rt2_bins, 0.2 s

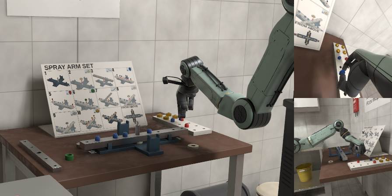R 678 173 57, 1 0 -100, 98 -21 1, 4, tips 22 39 128, 25 70 130, 8 54 76, -14 52 68. Base. Camera -1057 664 487, 96 -19 -19, -19 -98 3

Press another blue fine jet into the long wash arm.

0 100 152 133 128 129 134 255 128 128 128 128 128 128 128 128 128 128 128 128 128 128 128
